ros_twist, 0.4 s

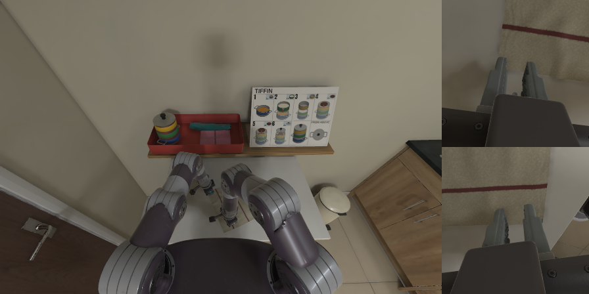R 329 -39 54, 5 1 -100, -86 -50 -5, 22. L 508 67 51, 13 -15 -98, -92 -38 -7, 22. Base. Head 0 48. Camera 22 0 1012, 67 0 -74, 0 -100 0

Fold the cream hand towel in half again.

right_twist: {linear: {x: -0.039, y: 0.013, z: -0.024}, angular: {x: -0.09, y: 0.05, z: -0.30}}
right_gripper: {position: 0.022}
left_twist: {linear: {x: -0.009, y: -0.023, z: -0.016}, angular: {x: -0.04, y: 0.12, z: 0.00}}
left_gripper: {position: 0.022}
cmd_vel: {linear: {x: 0.000, y: 0.000}, angular: {z: 0.000}}
head: {pan: 0.00, tilt: 0.00}
